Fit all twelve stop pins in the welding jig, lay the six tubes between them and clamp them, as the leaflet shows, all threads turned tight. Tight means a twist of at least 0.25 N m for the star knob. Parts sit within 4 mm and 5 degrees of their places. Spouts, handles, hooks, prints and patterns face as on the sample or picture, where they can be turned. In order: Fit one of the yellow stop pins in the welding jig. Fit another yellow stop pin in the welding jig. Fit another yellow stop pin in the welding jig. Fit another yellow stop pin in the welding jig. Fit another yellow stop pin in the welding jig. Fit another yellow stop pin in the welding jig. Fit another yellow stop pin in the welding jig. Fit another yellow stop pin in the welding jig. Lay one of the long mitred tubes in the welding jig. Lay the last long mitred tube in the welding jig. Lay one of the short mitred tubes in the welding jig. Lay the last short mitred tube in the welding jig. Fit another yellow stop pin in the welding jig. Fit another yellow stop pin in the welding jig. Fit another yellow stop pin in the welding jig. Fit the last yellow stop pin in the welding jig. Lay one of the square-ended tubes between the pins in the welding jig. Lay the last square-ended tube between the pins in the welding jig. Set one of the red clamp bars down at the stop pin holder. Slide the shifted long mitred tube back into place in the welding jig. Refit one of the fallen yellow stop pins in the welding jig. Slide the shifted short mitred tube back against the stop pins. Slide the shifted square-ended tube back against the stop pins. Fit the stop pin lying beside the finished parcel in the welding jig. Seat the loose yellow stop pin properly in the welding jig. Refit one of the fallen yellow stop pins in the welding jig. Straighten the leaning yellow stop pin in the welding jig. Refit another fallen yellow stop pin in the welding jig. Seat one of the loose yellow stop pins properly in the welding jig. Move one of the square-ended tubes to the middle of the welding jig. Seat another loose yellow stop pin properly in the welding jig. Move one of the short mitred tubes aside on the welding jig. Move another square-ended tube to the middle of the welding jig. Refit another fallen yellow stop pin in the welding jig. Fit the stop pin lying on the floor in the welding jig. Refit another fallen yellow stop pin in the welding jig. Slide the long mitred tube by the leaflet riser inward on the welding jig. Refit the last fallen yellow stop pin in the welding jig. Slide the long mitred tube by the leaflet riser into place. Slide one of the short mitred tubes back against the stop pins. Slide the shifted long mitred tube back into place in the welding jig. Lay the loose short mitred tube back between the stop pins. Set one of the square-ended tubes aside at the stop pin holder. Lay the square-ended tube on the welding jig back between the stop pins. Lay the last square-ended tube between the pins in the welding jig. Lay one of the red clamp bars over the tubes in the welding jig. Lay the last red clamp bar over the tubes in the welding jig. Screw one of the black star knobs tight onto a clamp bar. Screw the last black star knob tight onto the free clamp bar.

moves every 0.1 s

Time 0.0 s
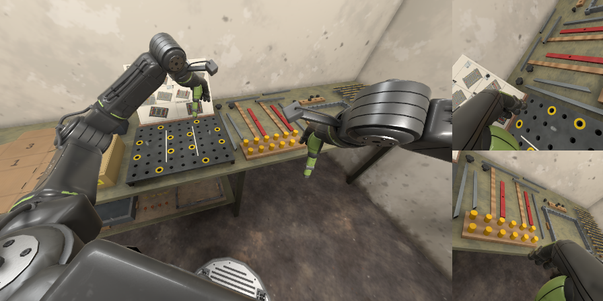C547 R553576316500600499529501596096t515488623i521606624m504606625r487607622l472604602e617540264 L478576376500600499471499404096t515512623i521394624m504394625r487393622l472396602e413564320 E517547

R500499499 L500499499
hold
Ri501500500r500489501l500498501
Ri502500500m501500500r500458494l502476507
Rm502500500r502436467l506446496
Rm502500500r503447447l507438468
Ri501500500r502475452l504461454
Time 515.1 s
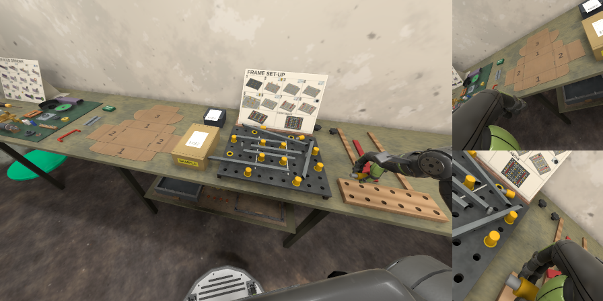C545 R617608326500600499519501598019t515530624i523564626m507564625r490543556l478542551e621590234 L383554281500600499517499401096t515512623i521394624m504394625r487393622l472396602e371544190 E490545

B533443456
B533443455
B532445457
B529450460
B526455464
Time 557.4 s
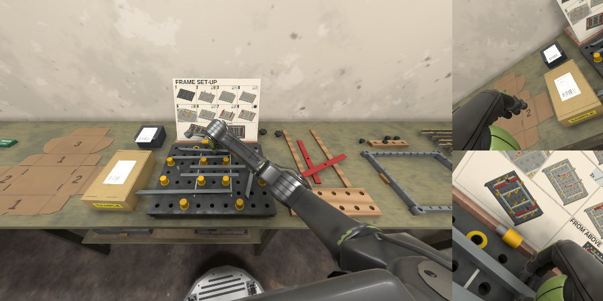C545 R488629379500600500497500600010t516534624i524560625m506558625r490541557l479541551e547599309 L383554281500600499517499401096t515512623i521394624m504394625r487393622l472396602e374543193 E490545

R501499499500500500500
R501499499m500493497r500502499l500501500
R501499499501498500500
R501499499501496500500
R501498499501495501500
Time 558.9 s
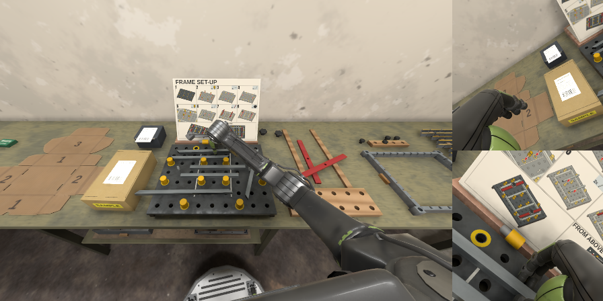C545 R488629379500600502489498599014t516532624i524561625m506560626r490543556l478542551e549600308 L383554281500600499517499401096t515512623i521394624m504394625r487393622l472396602e374543193 E490545

Rt499494500i500506500m500508500r500498504l501498502
Rt499496500i500504500m500506500r500499504l501497503
Rm500503500r500498507l501498506
R501498499l500500504
R501492499r500500504l500500503
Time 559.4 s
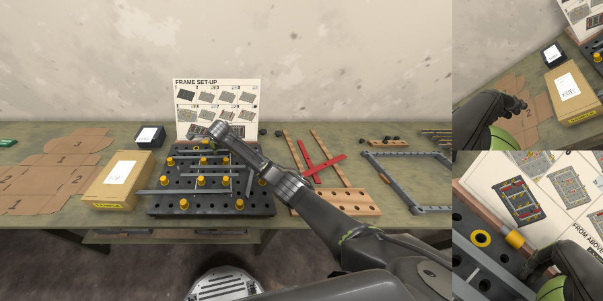C545 R488629379500600502489499599025t515527624i524566625m506567626r490541562l479539556e549600308 L383554281500600499517499401096t515512623i521394624m504394625r487393622l472396602e374543193 E490545

R501483499r500500502l500500502
R501473499r500500502
R502465499l500500502
R506464497500495500500r500500502e506485510
R510471494500490499500
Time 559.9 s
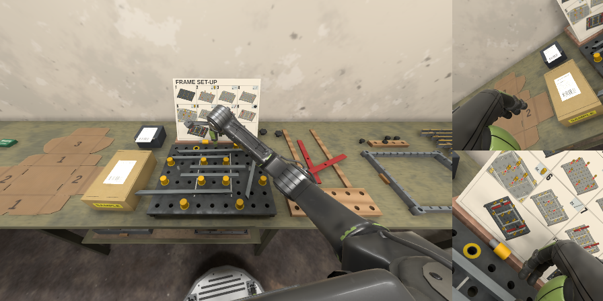C545 R489614379500600502485498599025t515527624i524566625m506567625r490541566l478539559e550594312 L383554281501600499517499401096t515512623i521394624m504394625r487393622l472396602e374543193 E490545

R516481492500486498500
R518490491501483497500
R519495490501482497500
R518496490501482498500
R518496491501483498500
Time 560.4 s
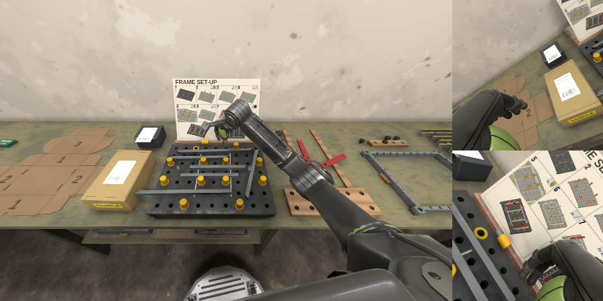C545 R498609374504600504455498589025t515527624i524566625m506567625r490541566l478539559e562594311 L383554281500600499517499401096t515512623i521394624m504394625r487393622l472396602e374543193 E490545

R516497491501484498500
R513497493501488498500
R509498495500492499500
hold
R502499499500499500500
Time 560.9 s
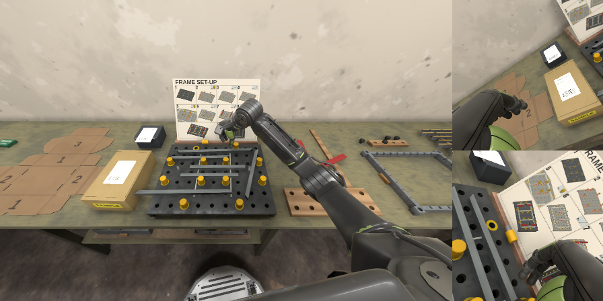C545 R502609372506600506441498581025t515527624i524566625m506567625r490541566l478539559e570594310 L382554281500600499517499401096t515512623i521394624m504394625r487393622l472396602e374543193 E490545

hold
hold
B500500501
B500500510
B500500526
B500500544
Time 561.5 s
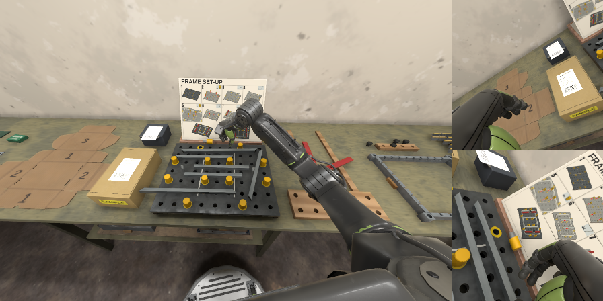C545 R502609372505600506441498581025t515527624i524566625m506567625r490541566l478539559e571594309 L382554281500600499517499401096t515512623i521394624m504394625r487393622l472396602e373543195 E490545

B500500556
B500500563
B500500562
B500500555
B500500544
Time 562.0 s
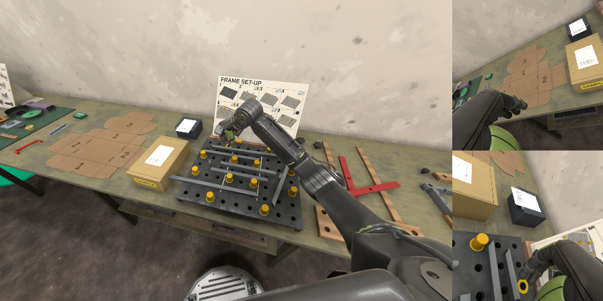C545 R502609372506600506441498581025t515527624i524566625m506567625r490541566l478539559e571594309 L383554281501600499517499401096t515512623i521394624m504394625r487393622l472396602e373543195 E490545

B500500527
hold
hold
hold
hold
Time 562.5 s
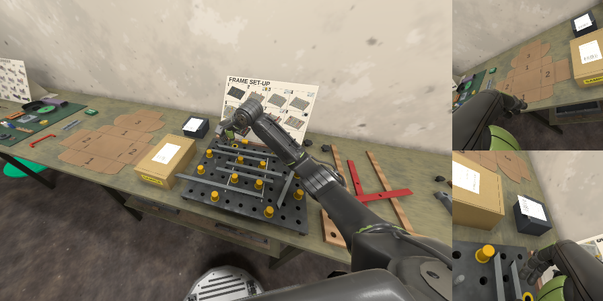C545 R502609372506600506441498581025t515527624i524566625m506567625r490541566l478539559e570594310 L383554281500600499517499401096t515512623i521394624m504394625r487393622l472396602e374543193 E490545

hold
R504499503500497500500t500496500i500504500m500504500
R509501508501494499500t500484500i500516500m500516500
R515502515501489499500i500516500m500516500
R519503521501484498500t500488500
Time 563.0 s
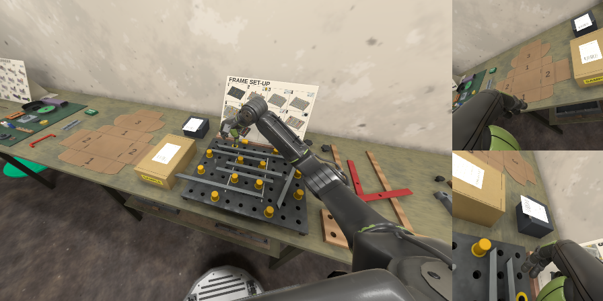C545 R506609376506600507434499575049t515515624i524579625m507579626r490541566l478539559e572593310 L383554281500600499517499401096t515512623i521394624m504394625r487393622l472396602e374543193 E490545

R522504524502481498500
R523504525502481498500
R523505524502481498500
R523506524502481498500
R523512524502481499500
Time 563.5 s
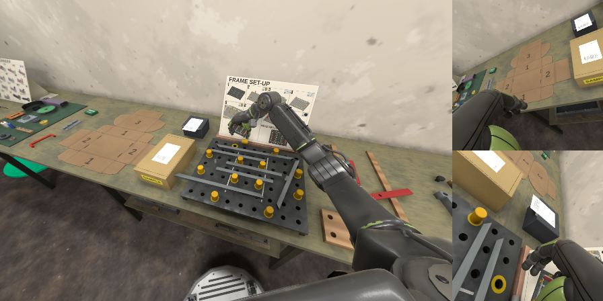C545 R518613391506599513411500545058t515510624i524583625m507583626r490541566l478539559e573586313 L382554281500600499517499401096t515512623i521394624m504394625r487393622l472396602e374543193 E490545

R520517522503482499500
R514519516503487499500
R508517508501494499500
R504510502
R502503499501499500500
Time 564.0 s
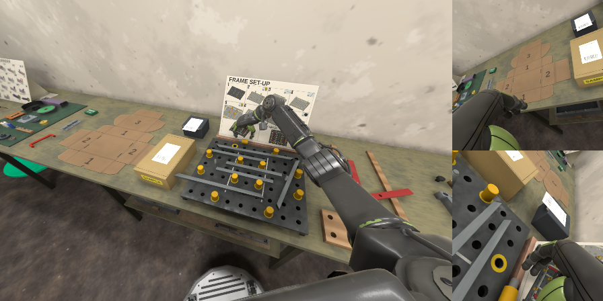C545 R523621397505599515405500531058t515510624i524583625m507583626r490541566l478539559e569583315 L382554281500600499517499401096t515512623i521394624m504394625r487393622l472396602e374543193 E490545

hold
hold
hold
hold
R501504500
R501510500500501500500
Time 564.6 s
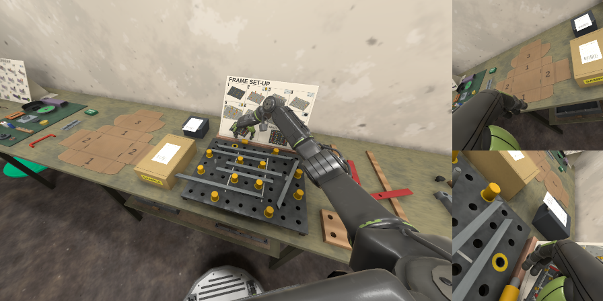C545 R523622397505599516405500530058t515510624i524583625m507583626r490541566l478539559e570584315 L382554281500600499517499401096t515512623i521394624m504394625r487393622l472396602e374543193 E490545

R502513499
R502513499
R502511499
R501508499
R501503499
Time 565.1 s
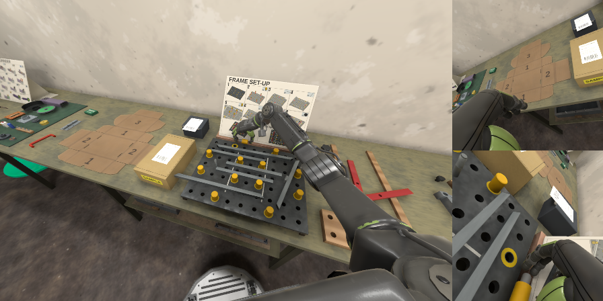C545 R523629397505599516405500531058t515510624i524583625m507583626r490541566l478539559e569586314 L382554281500600499517499401096t515512623i521394624m504394625r487393622l472396602e374543193 E490545

hold
hold
Rt500508500i500494500m500494500
Rt500503500i499499500m500499499
Rt500508500i499496500m500497499r500500499l501500499
Rt500504500i500495500m500495500r500499500l501500500
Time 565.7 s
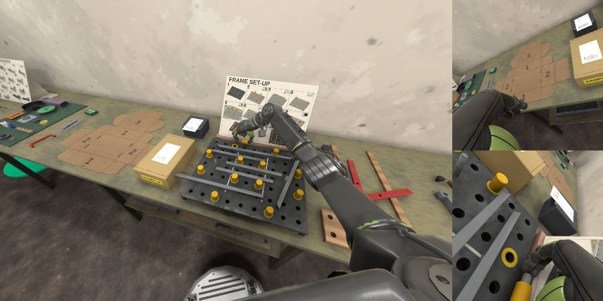C545 R523629397505599516405500531049t515516624i523580625m506580625r490541566l479539559e569587314 L382554281500600499517499401096t515512623i521394624m504394625r487393622l472396602e374543193 E490545

Ri500495500m500496500
Rt500498500i500495500m500496500l500500501
Rt500503500i500499500m500499500
Rt500509499i500497500m500497500r500501498l500500499
Rt501516498i499496500m500495499r500500497l500500497
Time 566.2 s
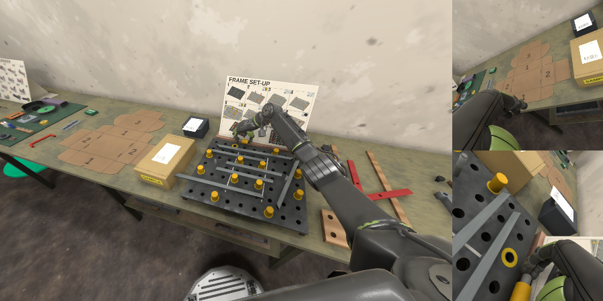C545 R523629397505599516405500531044t515517624i524577625m506577625r490540565l479539559e569587314 L382554281500600499517499401096t515512623i521394624m504394625r487393622l472396602e374543193 E490545

Ri499495499m500494498l501500497
Rt501515497i499492499m500492498r500500497
Ri499491498r500500497l501501498
Rl500500498
R501496499i499492499r500500497l500500498
R500494498500499500500r500500497l500500498
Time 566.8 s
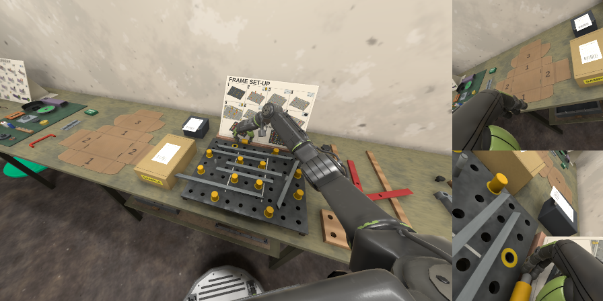C545 R523629396505599516405500531043t515518624i524576625m506576625r490540561l479539555e569587314 L382554281500600499517499401096t515512623i521394624m504394625r487393622l472396602e374543193 E490545

R500494496500496500500
R499496492500493500500r500501497l500501498
R499497490500491500500
R499498489500490500500
R499498491500492500500r499501499l500501499
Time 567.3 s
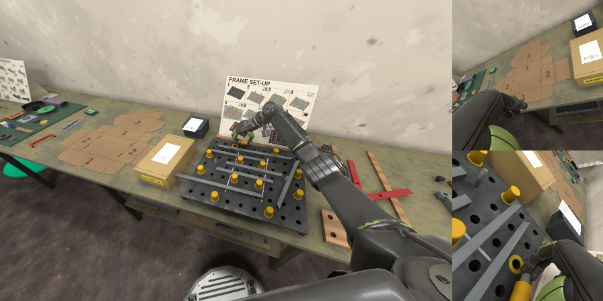C545 R522627392503599517401500517042t515519624i524577626m506575625r491541557l479541552e570587314 L382554281500600499517499401096t515512623i521394624m504394625r487393622l472396602e374543193 E490545

R499499493500494500500
R500499496
Ri499491499r500502499l500501499
hold
hold
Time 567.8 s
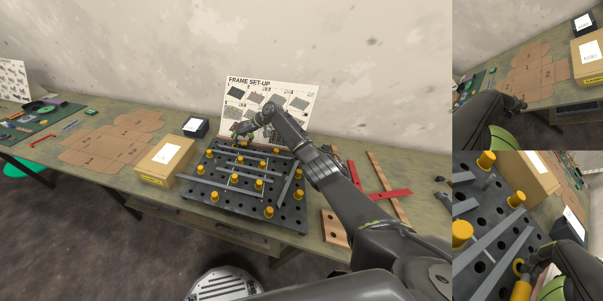C545 R522627391502599517401500513041t515519624i525577626m506574625r490543556l478542551e570587314 L382554281500600499517499401096t515512623i521394624m504394625r487393622l472396602e374543193 E490545

hold
R501500499
R501501500500501500500
R501501500
hold
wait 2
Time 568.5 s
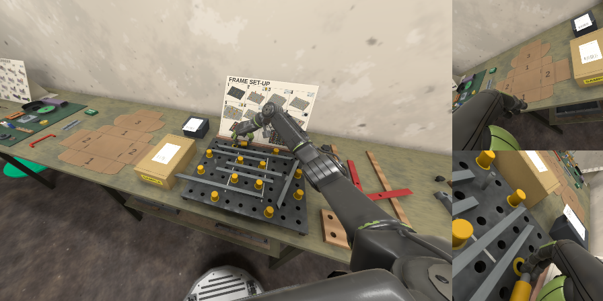C545 R522628392503599517401500514041t515519624i525577626m506574625r490543556l478542551e570587314 L382554281500600499517499401096t515512623i521394624m504394625r487393622l472396602e374543193 E490545

hold
R501500499
hold
R502500499
Rt502514498i498490498m500496499
hold
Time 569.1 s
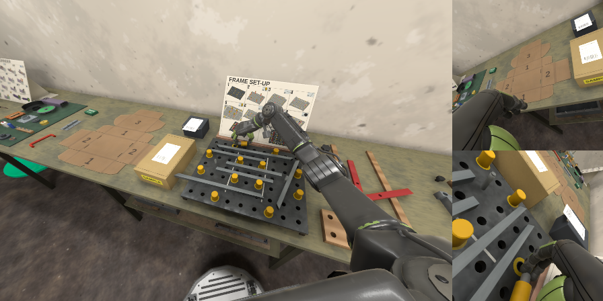C545 R522628392503599517401500514041t515519624i525576626m506574625r490543556l478542551e570587314 L382554281500600499517499401096t515512623i521394624m504394625r487393622l472396602e374543193 E490545

R501501499t501511499i498493499m500497500
Rt500504500i499498500m500499500
Rt500499500i500501500m500501500
Rt500497500i501503500m500503500
Rt500495500i501505500m500505500
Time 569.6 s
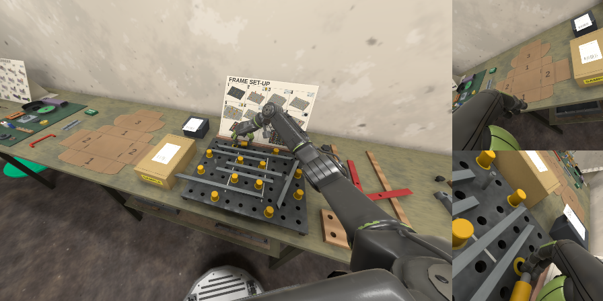C545 R522628392503599517401500514046t515517625i525579626m506576625r490543556l478542551e570587314 L382554281500600499517499401096t515512623i521394624m504394625r487393622l472396602e374543193 E490545

R501500499t500493500i500506500m501508501r500498504l501498502
Rt500495500i499503500m501505501r500499503l500499503
Rr500498507l500499504
Rr500500504l500499503
Rr500499503l501497504
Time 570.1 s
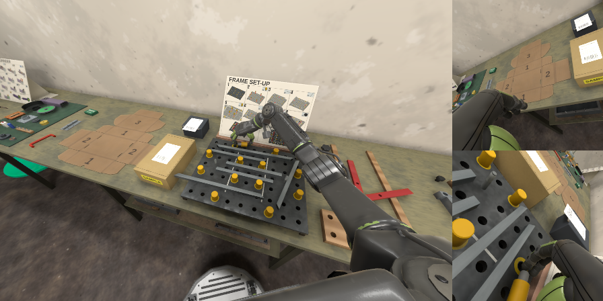C545 R522628391503599517401500514056t515511625i524583626m507582626r490541562l478540555e570587314 L382554281500600499517499401096t515512623i521394624m504394625r487393622l472396602e374543193 E490545

R501498500r500500502l501498503
R501491500r500500502l501500504
R501482499r500500502l500500502
R502475499499502501500r500500502
R502474499498505501500l500500501
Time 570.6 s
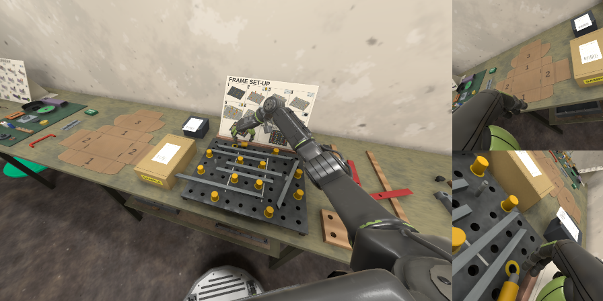C545 R522621392502599516401500516056t515511625i524583626m507582626r490541565l479539559e571585314 L382554281500600499517499401096t515512623i521394624m504394625r487393622l472396602e374543193 E490545

R502481500495509502500r500499501
R502489500493514503500
R502493501492516504500
R503496501492517505500
R503497500492517506500
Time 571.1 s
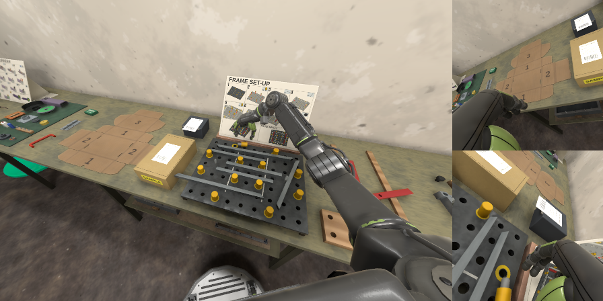C545 R523617392498600502409497542056t515511625i524583626m507582626r490540566l479539560e571584315 L382554281500600499517499401096t515512623i521394624m504394625r487393622l472396602e374543193 E490545

R504498499493517506500
R504498500493517506500
R504499500493517507500
R503499500494517507500
R504499500495517507500
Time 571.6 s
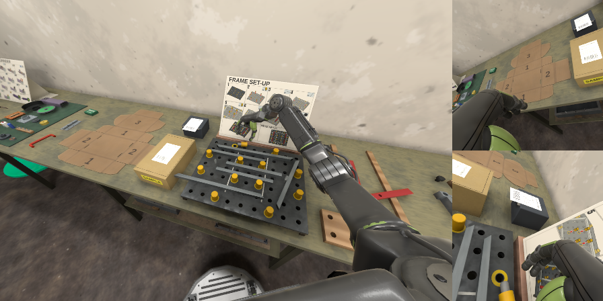C545 R523616391485599492427494569056t515511625i524583626m507582626r490540566l479539560e574587313 L382554281500600499517499401096t515512623i521394624m504394625r487393622l472396602e374543193 E490545

R504499499495517508500
R504499499495517509500e511508492
R504500499496517509500
R504500499496517509500
R504500499497517509500
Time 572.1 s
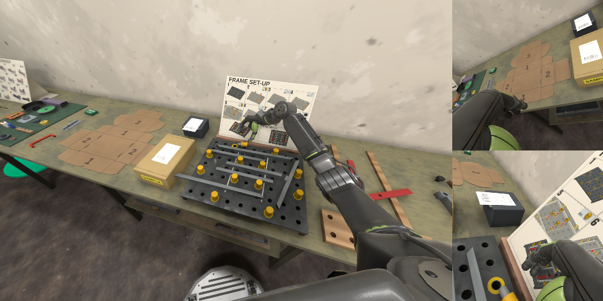C545 R524616392467594492454491588056t515511625i524583626m507582626r490540566l479539560e579592308 L382554281500600499517499401096t515512623i521394624m504394625r487393622l472396602e374543193 E490545

R504500498498517509500
R504501498498517509500
R504501498498517509500
R504502498499516509500
R504503498500517510500
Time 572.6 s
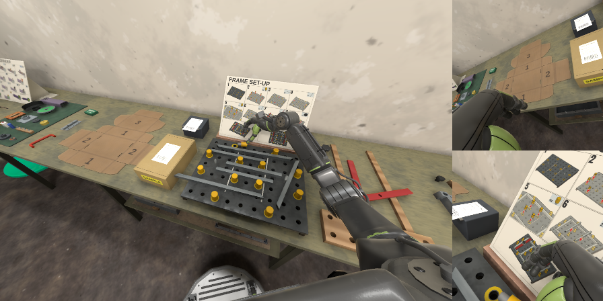C545 R526617391451587503485489598056t515511625i524583626m507582626r490540566l479539560e583600301 L382554281500600499517499401096t515512623i521394624m504394625r487393622l472396602e374543193 E490545

R503504498501517510500
R502505497501515509500
R502506497501511507500
R502506498501508504500
R501504499
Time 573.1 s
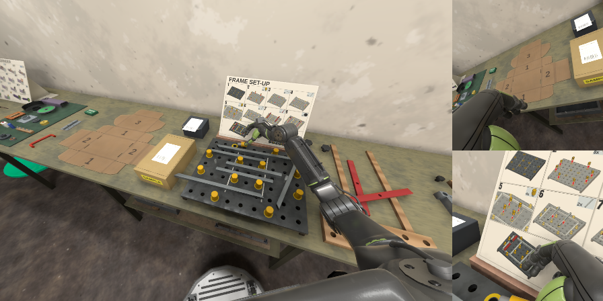C545 R526620391443580515508487599056t515511625i524583626m507582626r490540566l479539560e583608294 L382554281500600499517499401096t515512623i521394624m504394625r487393622l472396602e374543193 E490545

hold
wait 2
R501500499t500506500i500494500m500494500
R501501499499500500500t500512500i500488500m500488500
R501501498t500512500i500488500
R501501498499500501500t500503499i499498499m500498499l500500499
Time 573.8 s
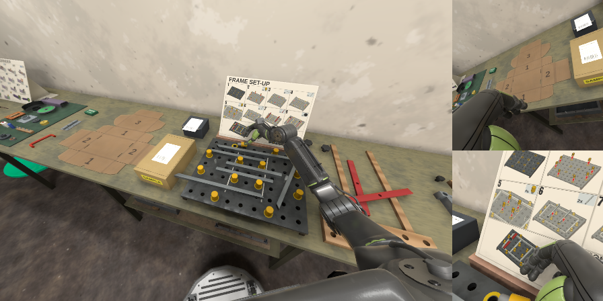C545 R526621391443581515509487599041t515518625i524575626m507574626r490540566l479539560e583608293 L382554281500600499517499401096t515512623i521394624m504394625r487393622l472396602e374543193 E490545

Rt501508499i499496499m499496499r500501498l500500498
R501501499499500500500t500500499m500498500r500501500l501500500
R501501498t500506499i500494499m500494499r500500499l500500499
R501501498499500500500t499499500i500499500m500500501r500500501l500500501
R501501498t500503500m500499499
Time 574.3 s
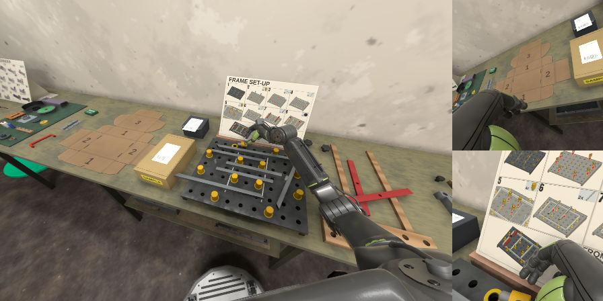C545 R526622390443581514508489599028t515525623i523568624m506568625r490540565l479539559e583608293 L382554281500600499517499401096t515512623i521394624m504394625r487393622l472396602e374543193 E490545

R501501498499501501500t500497501i500503501m500502501
Rt500499501i500501501m500501500
R501500499500500500500
R501499500
hold
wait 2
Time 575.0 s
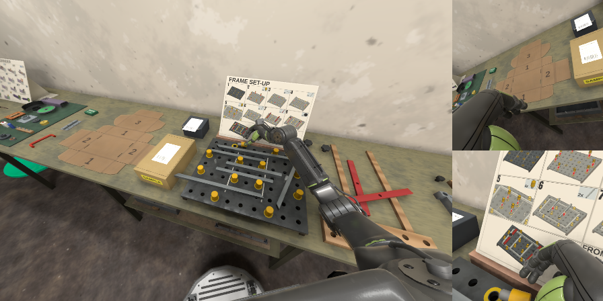C545 R526622390442581513509490599031t515524625i523570626m506570625r490541566l478539559e583609293 L382554281500600499517499401096t515512623i521394624m504394625r487393622l472396602e374543193 E490545

R501504499
R501508499
R501512499
R501512499
R500510499
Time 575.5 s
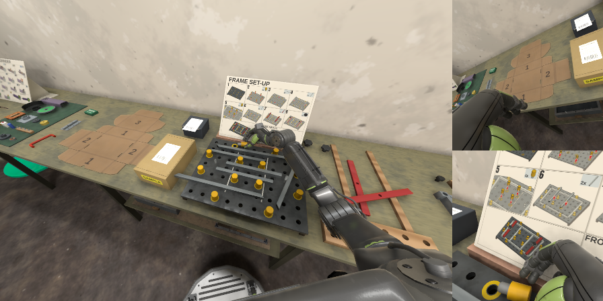C545 R526628390442581513509490599031t515524625i523570626m506570625r490541566l478539559e582610292 L382554281500600499517499401096t515512623i521394624m504394625r487393622l472396602e374543193 E490545

R501507499
hold
hold
hold
Rt500506500i500494500m500490500
hold
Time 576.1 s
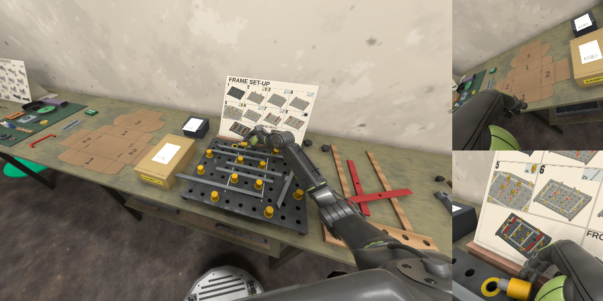C545 R526629390442581513509490599025t515526625i523567626m506565626r490541566l478539559e582611291 L382554281500600499517499401096t515512623i521394624m504394625r487393622l472396602e374543193 E490545

Ri500494500m500495500
Rt500500499i500494500
Rt500507498i500497499m500496498
Rt501514496i499495498m500492497r500500497l501500498
Rt502520495i499493497m499490496
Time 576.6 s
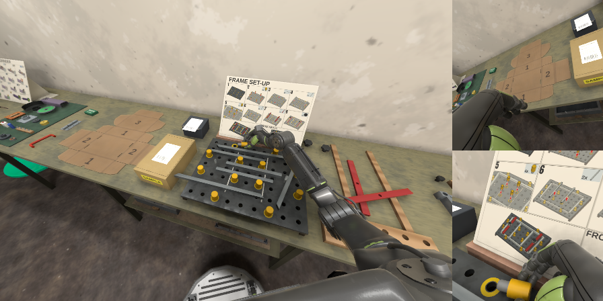C545 R526629390442581514509490599020t515529624i523564626m507564626r490541564l479539559e582611291 L382554281500600499517499401096t515512623i521394624m504394625r487393622l472396602e374543193 E490545

Rt502518495l501501497
R500497499t502516495i499492497m499490496r500500497l501500497
R500494499i499491497
R500491499r500500497l500500498
R501489500r500500497l500500498
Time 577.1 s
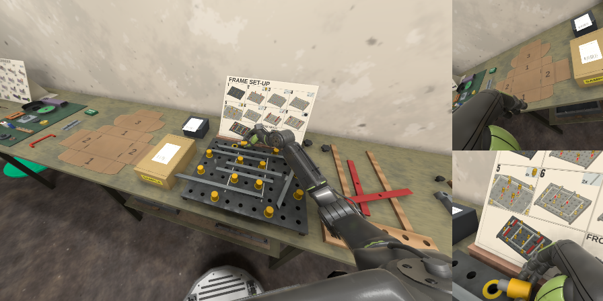C545 R526627390442581513509490599019t515529624i524563625m506563625r490540560l479539555e582610292 L382554281500600499517499401096t515512623i521394624m504394625r487393622l472396602e374543193 E490545

R502492500
R502495499r500501497l500501498
hold
hold
Rr499501499l500501499
hold
hold
R500498499r500501499l500501499
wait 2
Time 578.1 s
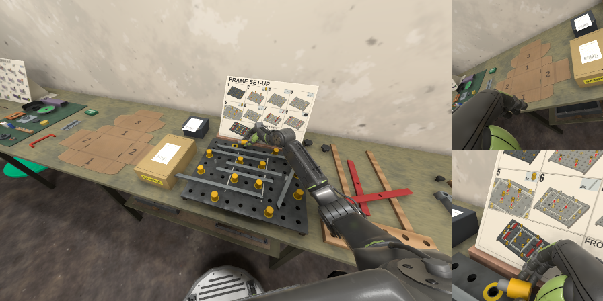C545 R526626390442581513509490599019t515529624i524563625m506563625r490542556l478542551e582610292 L382554281500600499517499401096t515512623i521394624m504394625r487393622l472396602e374543193 E490545

R501498500
hold
R501497499
R501490499
R501482499500499500500
R500475499499497497500
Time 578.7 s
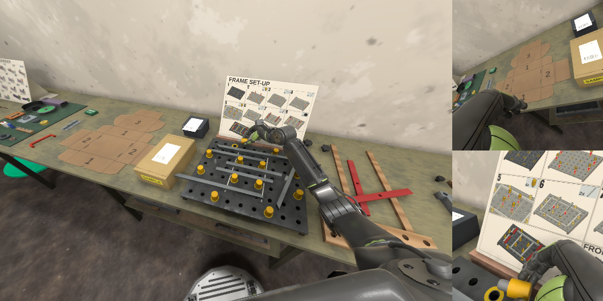C545 R526622390442581513509490599019t515529624i524563625m506563625r490543556l478542551e582609293 L382554281500600499517499401096t515512623i521394624m504394625r487393622l472396602e374543193 E490545

R498473500499495492500
R496476501499493488500
R495483500499491485500
R494488500500490484500
R493491500501490484500
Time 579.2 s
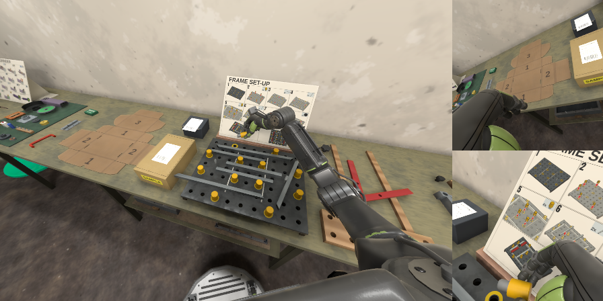C545 R524613390458591506495491599019t515529624i524563625m506563625r490543556l478542551e581599303 L382554281500600499517499401096t515512623i521394624m504394625r487393622l472396602e374543193 E490545

R493493499501490484500
R494494499501490484500
R494495499502490484500
R493496499503489485500
R493497499504489485500
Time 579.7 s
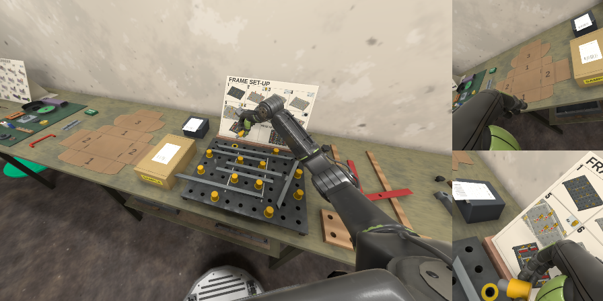C545 R521610390486599503474493596019t515529624i524563625m506563625r490543556l478542551e577592309 L382554281500600499517499401096t515512623i521394624m504394625r487393622l472396602e374543193 E490545

R494498499504490485500
R494498499505490485500
R494499498506490485500
R494499498506490485500
R494499498507490485500
